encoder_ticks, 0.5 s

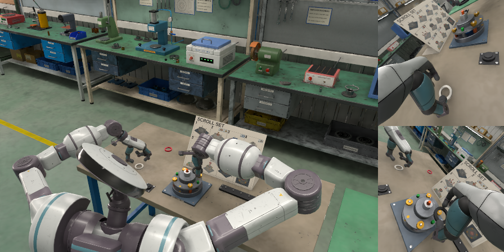R joints -25 124 72 126 76 -63 58, 667 -138 148, 1 0 -100, 95 31 1, 28, tips 24 25 135, 25 90 135, 9 56 79. L joints 111 57 -70 96 99 -65 -25, 785 237 42, 0 -1 -100, -48 88 -1, 33, tips 23 -22 138, 23 -96 140, 8 -55 93. Torso joints 305. Base. Camera -525 -457 1104, 83 25 -50, 29 -96 0
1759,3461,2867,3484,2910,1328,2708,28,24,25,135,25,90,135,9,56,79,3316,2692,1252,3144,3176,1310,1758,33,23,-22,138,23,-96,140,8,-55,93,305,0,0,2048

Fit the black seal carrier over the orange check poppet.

1735,3547,2878,3453,2883,1330,2774,13,25,35,132,27,80,131,9,56,79,3316,2692,1252,3145,3176,1311,1759,33,23,-21,138,23,-96,139,8,-55,92,305,0,0,2048
